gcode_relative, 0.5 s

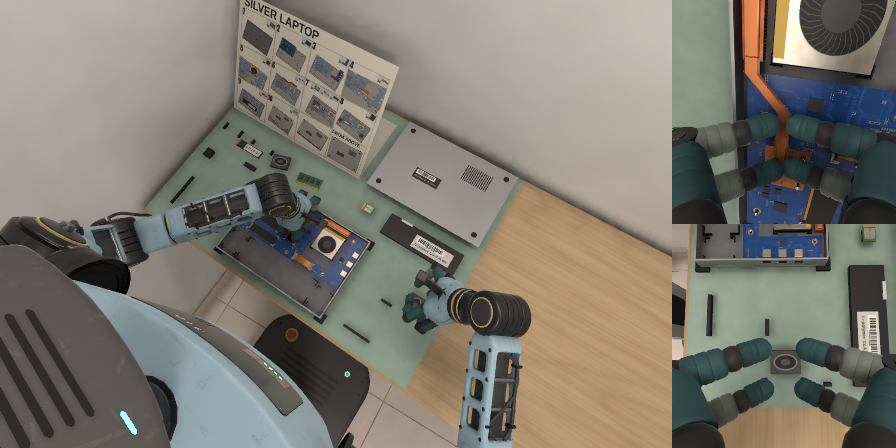R 366 -157 116, 0 50 -86, 100 0 0, 16, tips 19 -16 109, 19 16 109, -19 16 109, -19 -16 109. L 399 163 9, 17 -3 -98, -98 -10 -17, 3, tips 19 9 108, 19 -10 109, -19 -8 104, -19 7 107. Base. Camera 191 -127 916, 25 22 -94, 55 -83 -5

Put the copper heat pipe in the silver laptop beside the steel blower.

T1 G91 G1 X0.0 Y0.0 Z0.0 A0.0 B0.0 C0.0 S15.6
T2 G91 G1 X0.0 Y-0.1 Z7.9 A0.0 B0.0 C0.0 S8.7
T2 M100 (middle) 0.0 1.2 -0.4
T2 M100 (ring) 0.0 2.5 0.1
